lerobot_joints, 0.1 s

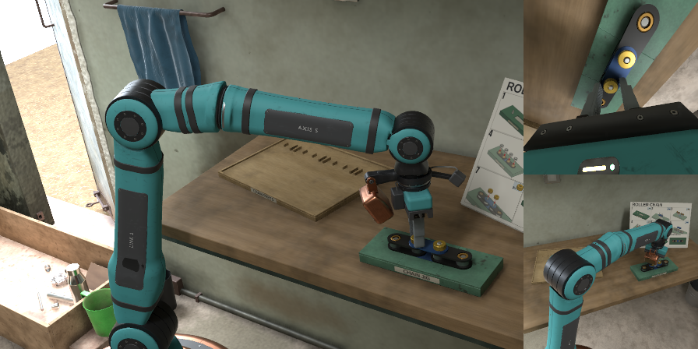R joints 52 8 94 0 78 165, 479 -527 926, 0 0 -100, -59 -81 0, 31. Camera -495 -1451 1809, 49 74 -46, 78 -61 -14
{"j1.pos": 51.5, "j2.pos": 7.7, "j3.pos": 94.3, "j4.pos": -0.1, "j5.pos": 77.9, "j6.pos": 164.8, "grip.pos": 29}

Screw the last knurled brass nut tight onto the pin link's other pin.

{"j1.pos": 51.6, "j2.pos": 7.7, "j3.pos": 94.4, "j4.pos": -0.1, "j5.pos": 78.0, "j6.pos": 163.3, "grip.pos": 35}
